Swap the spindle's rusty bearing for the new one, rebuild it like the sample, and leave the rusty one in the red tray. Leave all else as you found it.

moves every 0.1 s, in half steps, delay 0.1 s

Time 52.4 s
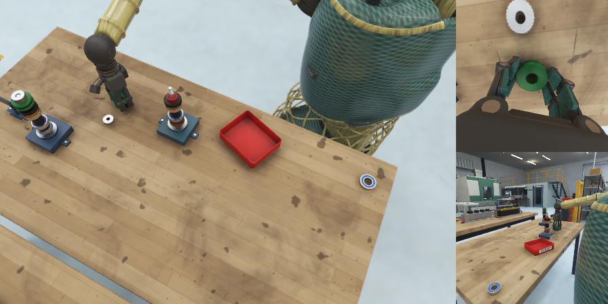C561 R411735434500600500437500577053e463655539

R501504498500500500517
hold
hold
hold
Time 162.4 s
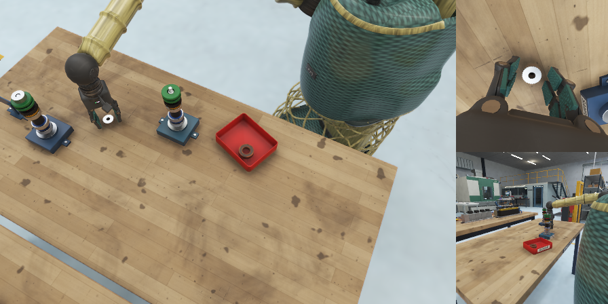C561 R402734414500600500408500460055e460657517

R500498500500500500460
R500500500500500500460
R500500500500500500460
R500500500500500500465
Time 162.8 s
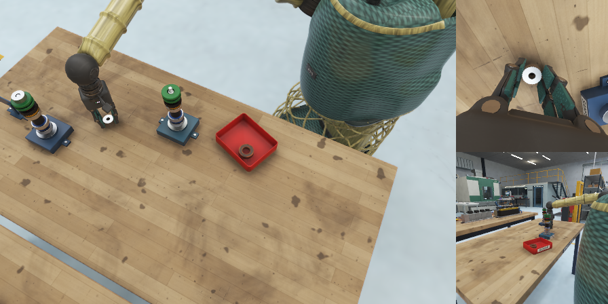C561 R402734414500600500408500460034e460658517

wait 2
R502488501500498500500
R502472501500496500500
R501446498500486500500
R501426498500474500500
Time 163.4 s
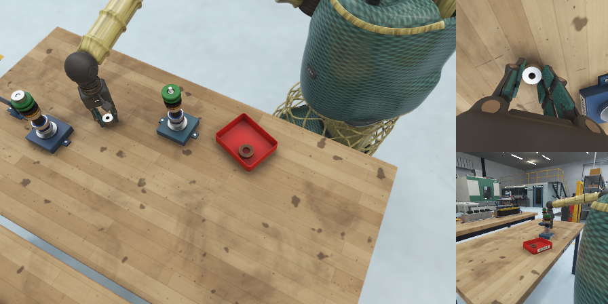C561 R402732414500600500409500459033e461656517

R503414499500466500500
R507410499500464500500
R512410497500464500500
R519412497500466500500
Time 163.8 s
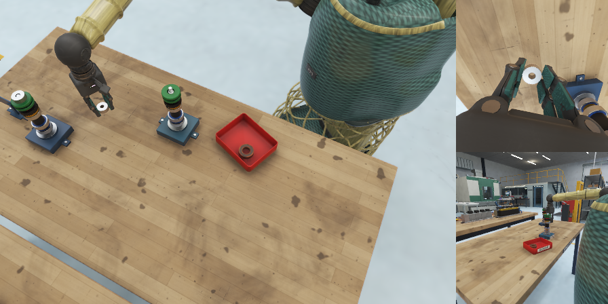C561 R403714414500600500421500439033e463650518

R528414497500464500500
R535416496502464501500
R545422491502464501500
R556428492500464500500
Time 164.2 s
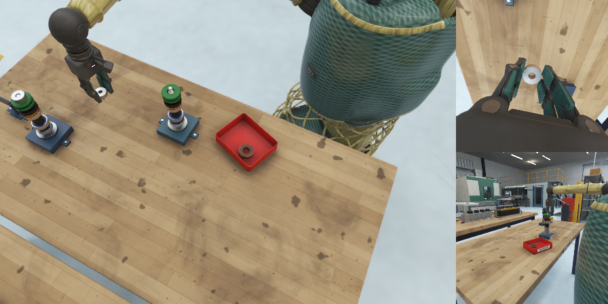C561 R408696413500600500441500420033e466643519

R565438491501464498500
R571446492501466498500
R579456489501464498500
R583464490500464500500
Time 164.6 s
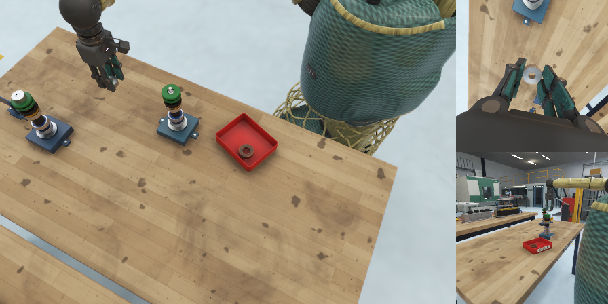C561 R422682412499600500464500407033e469637522

R585472489500464500500
R588480488501464498500
R589488486501464498500
R590494489499466497500
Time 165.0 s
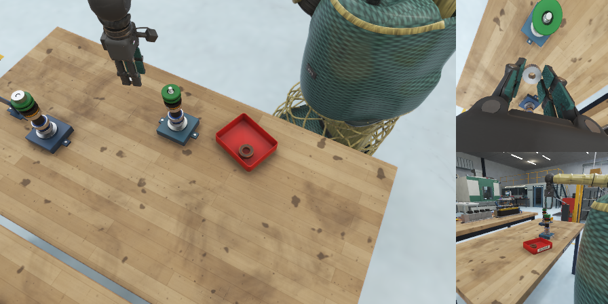C561 R440676409499600500491500400033e471633525

R585502489499472497500
R576510490501480498500
R552518492501488498500
R526520496
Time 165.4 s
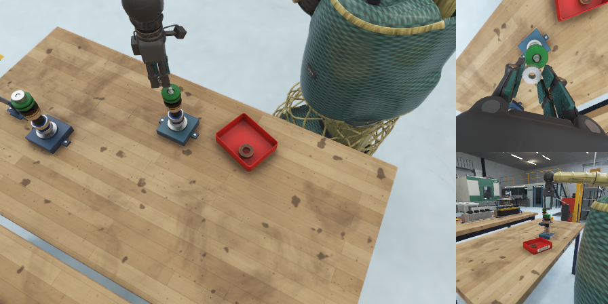C561 R459676407499600500513500401033e472631526

R509514500
hold
hold
hold
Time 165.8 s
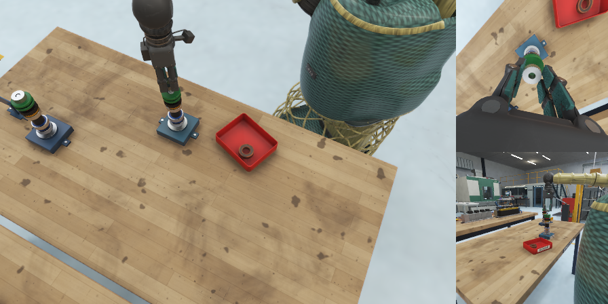C561 R462679407500600500515500401033e471632526

R500506500
R500514500
R500516500
R500514500
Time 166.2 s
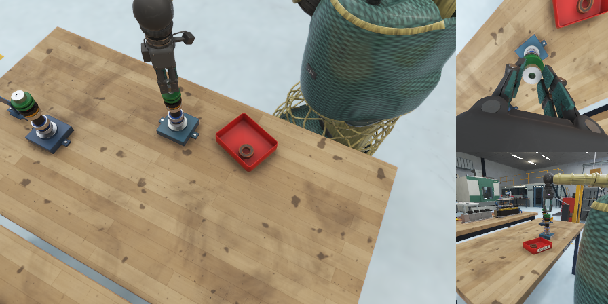C561 R462680407500600500515500401033e471633526

R501514498
R501512498
R499508497
hold
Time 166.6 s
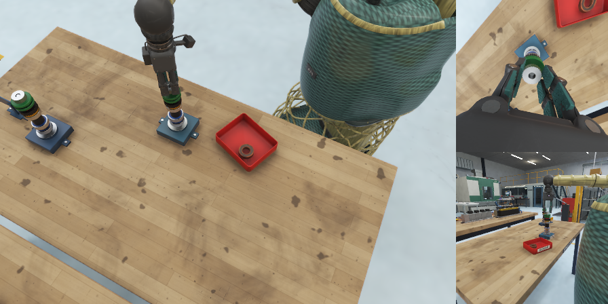C561 R462683407500600500515500401033e471633526

hold
R499508497500522500500
R499508497500548500500
R499508497500576500500
R499508497500598500500
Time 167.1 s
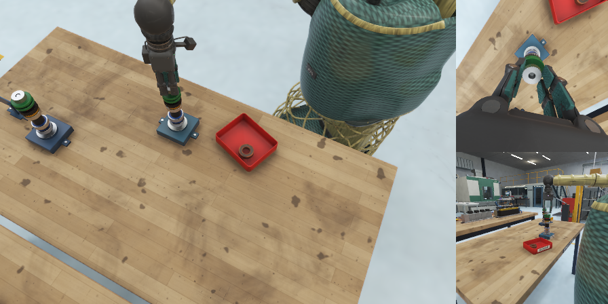C561 R462683407500600500498500400033e471632526

R499508497500608500500
R499508497500610500500
R499508497500610500500
R499508497500610500500
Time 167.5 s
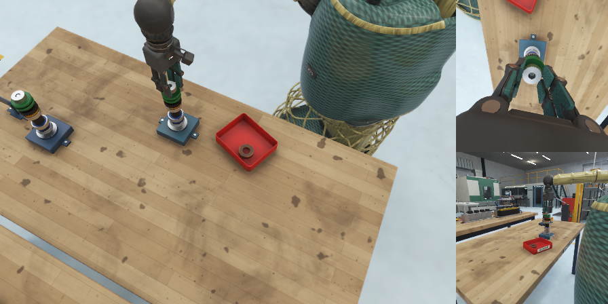C561 R462683407500600500429500430033e476624526

R499508497500610500500
R498508499500610500500
R498508499500610500500
R498508499500610500500e543448482
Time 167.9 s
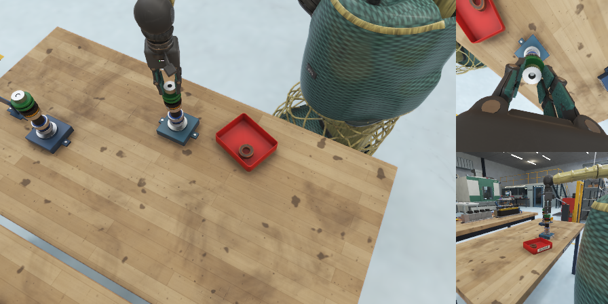C561 R462683407500600500400500504033e483614524

R498508499502610501500
R498506499502610501500
R498506499500610500500
R498506499500610500500
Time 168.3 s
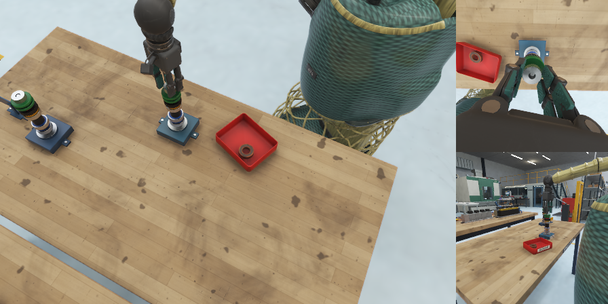C561 R462683407500600500434500575033e492603521

R498506499502610501500
R498506499502610501500
R498506499500610500500e562452457
R498506499500610500500
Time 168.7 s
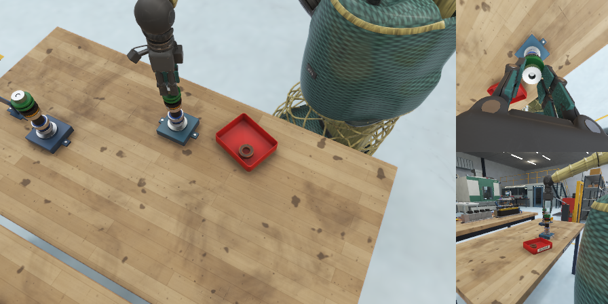C561 R462683407500600500510500599033e503594515

R498506499502612501500
R498506499502608501500
R498506499502586501500e535482470
R498506499502562501500e501500494
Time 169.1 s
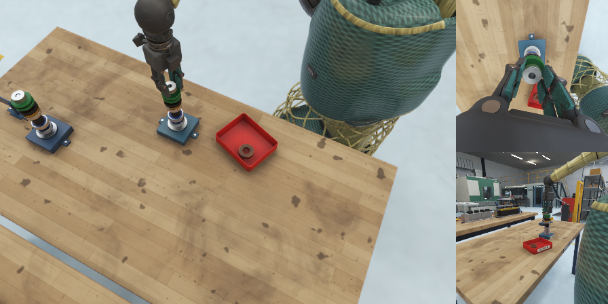C561 R462683407500600499580500561033e517585505

R496506500500534500500
R496506500500512500500
hold
hold
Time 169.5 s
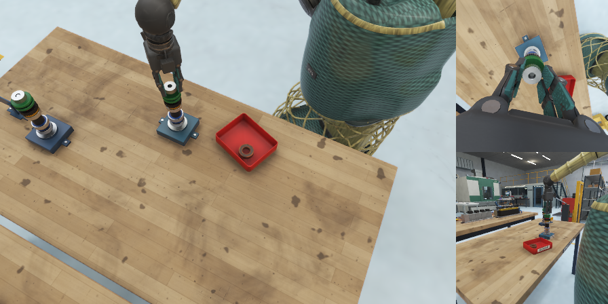C561 R462683407500600500594500535033e518584505

R498506499500478500512e459524528
R498508499500452500500e419552556
R497506501500426500500e409562558
R500500500500406500500
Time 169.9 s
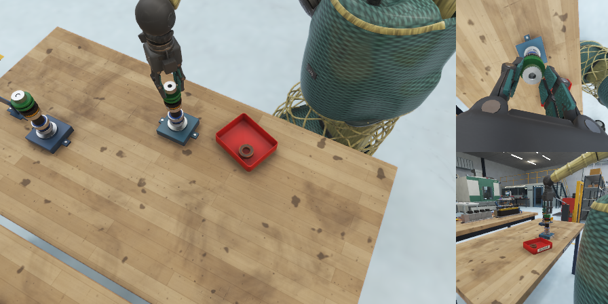C561 R462684407500600500586500551046e509589511

R503496497500394500500
R501500498500392500500
R497500501500392500500
R500500500500390500500
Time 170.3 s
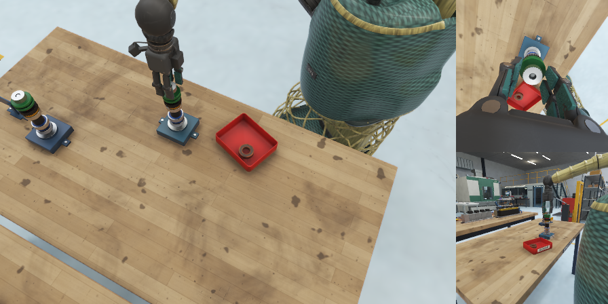C561 R462684407499600500527500596046e495601519

R503500499501390498500
R501500498501390498500
R500500500500396500500
R500500500500404500500e476530509
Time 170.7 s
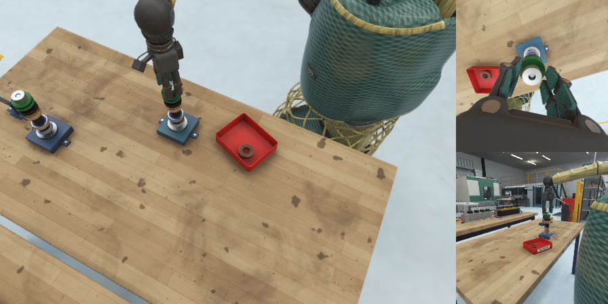C561 R462684407500600500447500585046e485612523

R503500499500404500500
R501500498500398500500
R500502500500394500500
R500500500500390500500
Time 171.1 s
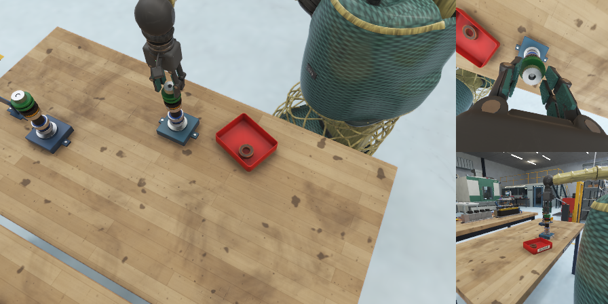C561 R462684407500600500403500526046e479619525

R503498499500390500500
R501498498500390500500
R500500500500392500500
R500500500502394501500
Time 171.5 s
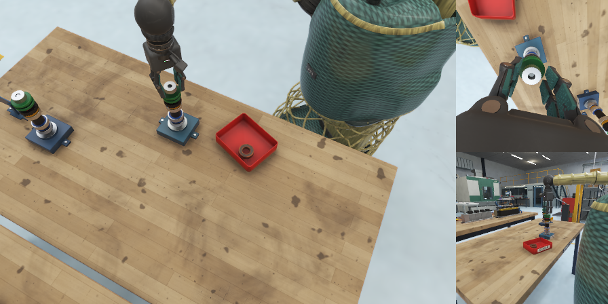C561 R462683407500600500416500446046e473629526

R501500498502394501500
R501500498500394500500
R500500500500396500500
R502500501500396500500
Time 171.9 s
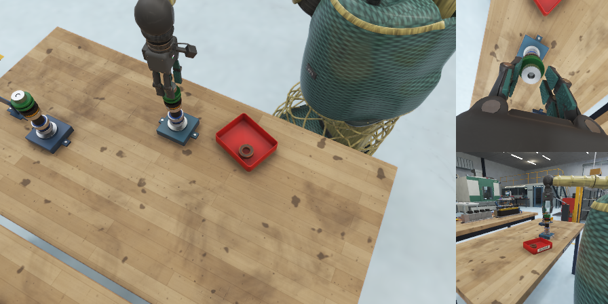C561 R462683407500600500480500402046e469636526

R503500499500396500500
R501500498500396500500
R500500500502400501500
R500498500502418501500
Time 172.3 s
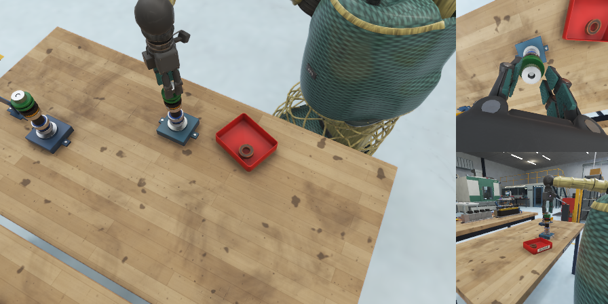C561 R462683407500600500555500417046e466643526

R501500498500448500460
R501500498500496500460
R500500500500540500460
R503500499500574500465e507484503
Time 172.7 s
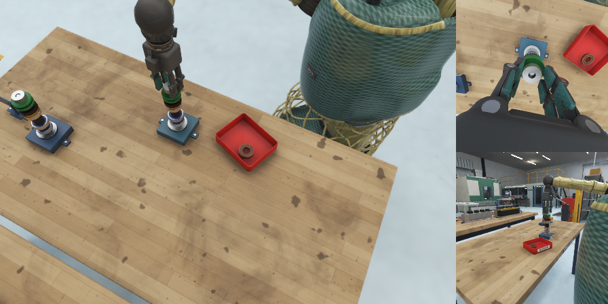C561 R462683407500600500582500442034e465646525

R503500499500596500500
R501500498500604500500
R501500498500606500500
R501500498500606500500
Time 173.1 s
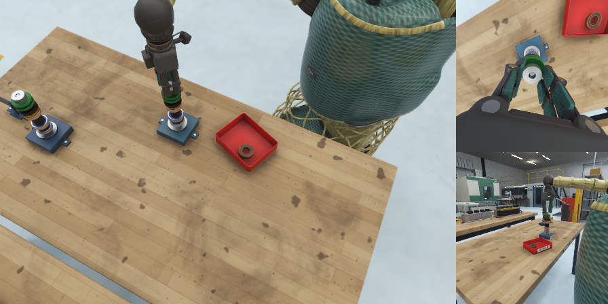C561 R462683407500600500530500405034e467641526

R501500498500604500500
R501500498500604500500
R501500498500604500500
R502500496500606500500
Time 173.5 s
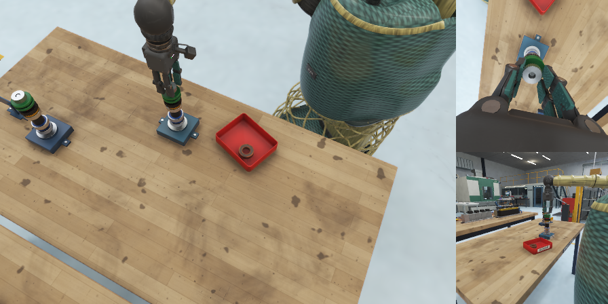C561 R462683407500600500453500412034e471633526

R502500496500606500500
R500500496500606500500
R499500497500608500500e524462495
R499500497500610500500
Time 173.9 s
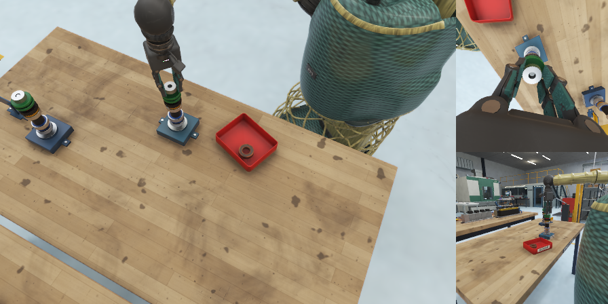C561 R462683407500600500404500472034e476624526

R499500497500610500500
R499500497500610500500
R499500497500610500500
R499500497500610500500
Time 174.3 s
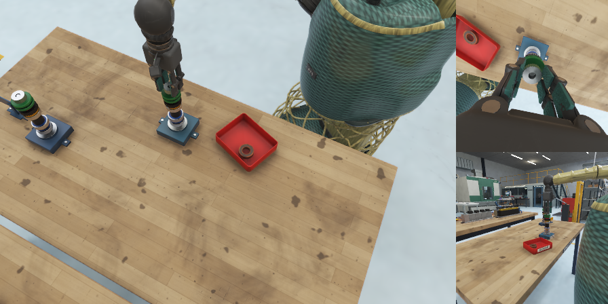C561 R462683407500600500415500552034e482615525

R497500497500610500500
R497500497501610503500
R496500498501610503500
R496500498501610503500
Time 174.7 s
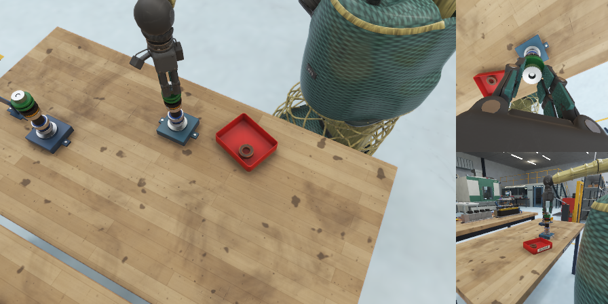C561 R462683407501600500481500598034e491605521

R496498498502610501500
R496498498500610500500
R498498499501610503500
R497498501501596503500e542468473
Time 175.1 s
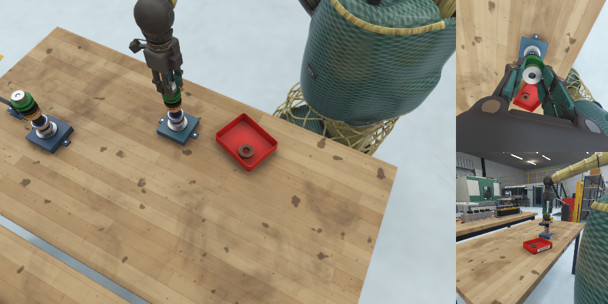C561 R462684407501600499560500580033e501595516

R497498501502572501500e516488489
R497498501502544501500
hold
hold
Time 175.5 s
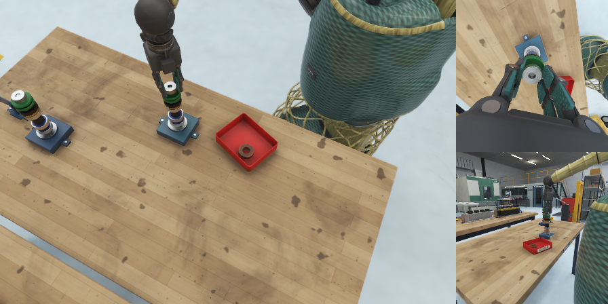C561 R462684407500600500593500537033e507591512

R497498501500496500512
R497498501500478500500
R500500500500454500500
R501502498502426501500
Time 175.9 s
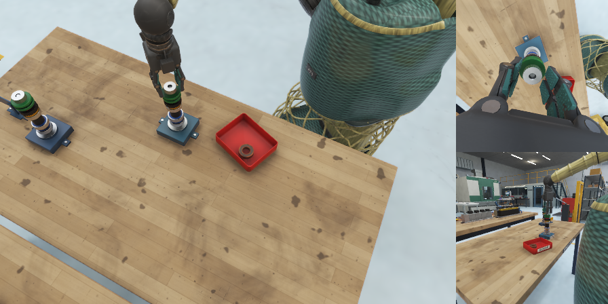C561 R462683407500600500591500541046e506591513

R501500498502406501500
R501500498500400500500
R500500500500398500500
R500500500500396500500
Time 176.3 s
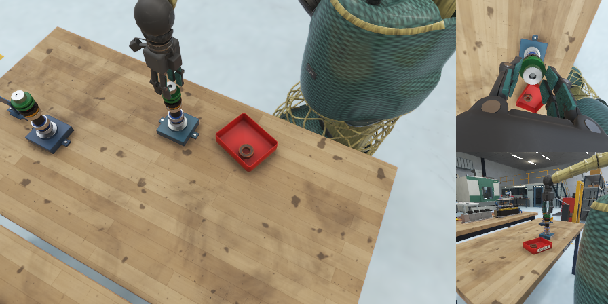C561 R462683407500600500548500588046e497599518

R501500498500396500500
R503502499500398500500
R502500501501398498500
R500500500501398498500
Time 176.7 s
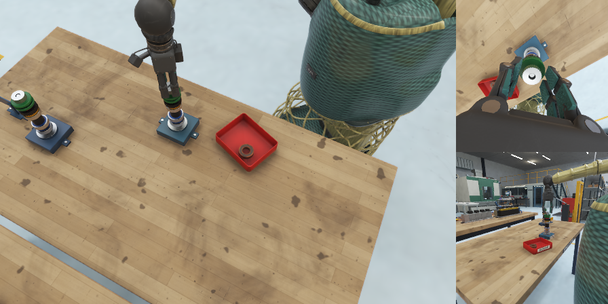C561 R462683407499600500472500596046e487609523

R500502500500398500500
R501502498500396500500
R501500498500396500500
R501500498500398500500
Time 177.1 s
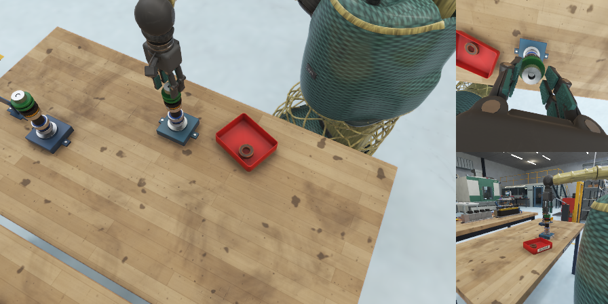C561 R462683407500600500413500549046e480619525

R502500501500398500500
R502500501500398500500
R500500500500398500500
R501500498502396501500
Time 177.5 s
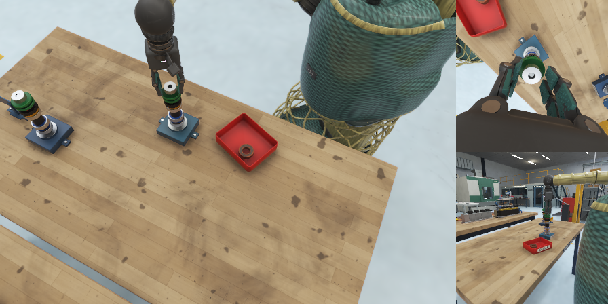C561 R462683407500600500404499474046e474627526

R501500498502396501500
R501500498501398498500e477542497
R500500500501398498500
R500502500500396500500
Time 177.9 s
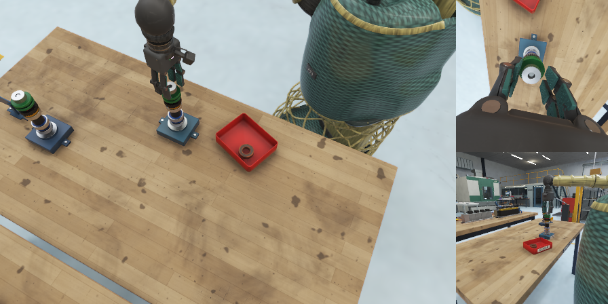C561 R462683407500600500450500414046e469636526

R503500499500396500500
R501500498500398500500
R500500500500398500500
R500500500500398500500
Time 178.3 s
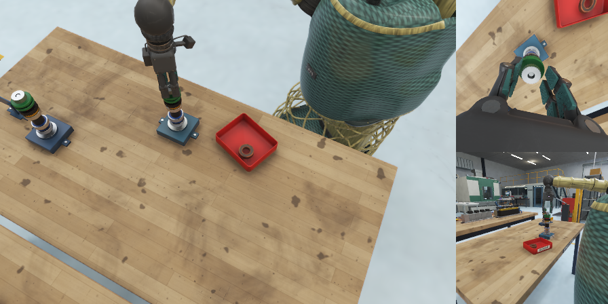C561 R462683407500600500525500403046e466643525

R502500501500400500500e487534494
R501500498500418500500
R500502500500444500460
R501500498499490502460
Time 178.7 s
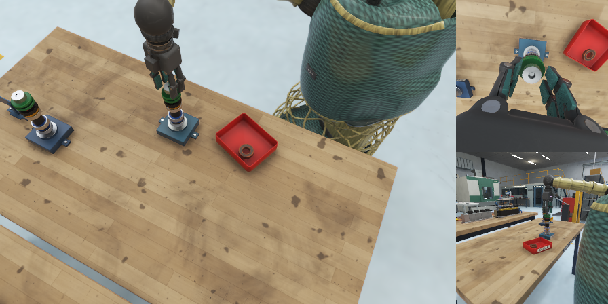C561 R462683407500600500582500443046e463650524

R503500499500536500460
R500498500500572500465
R500498500502594501500
R501498498500602500500e510474502
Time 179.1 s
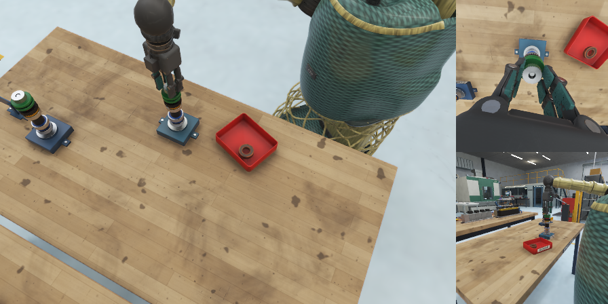C561 R462684407500600500571500429034e464648525

R503498499500602500500
R503498499500602500500
R503498499500604500500
R501498498500604500500
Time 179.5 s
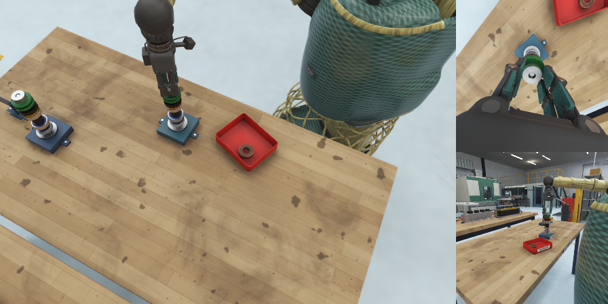C561 R462684407500600500501500400034e467641526

R501498498500602500500
R502498496500602500500
R502498496500604500500
R502498496500604500500
